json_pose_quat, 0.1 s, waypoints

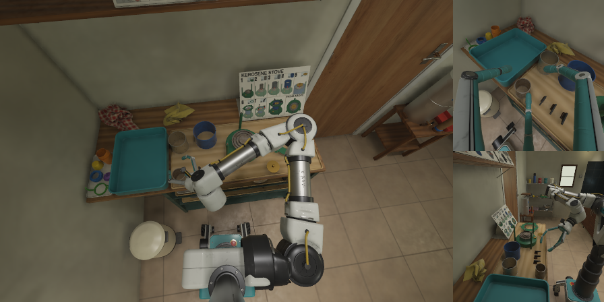R 398 193 232, 59 54 -60, 44 -84 -32, 80, tips 0 -48 199, 39 22 199, -39 23 199. Base. Camera 78 -6 1045, 44 -1 -90, -3 -100 0
{"arm": {"position": [0.398, 0.193, 0.232], "rotation": [0.242, -0.884, -0.146, -0.373], "gripper": 0.080, "thumb": [0.000, -0.048, 0.199], "index": [0.039, 0.022, 0.199], "middle": [-0.039, 0.023, 0.199]}, "base": [0.000, 0.000, 0.000]}

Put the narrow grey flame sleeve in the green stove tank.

{"arm": {"position": [0.391, 0.219, 0.161], "rotation": [0.260, -0.900, -0.156, -0.314], "gripper": 0.093, "thumb": [0.000, -0.053, 0.200], "index": [0.046, 0.026, 0.199], "middle": [-0.046, 0.027, 0.199]}, "base": [-0.001, 0.000, 0.000]}
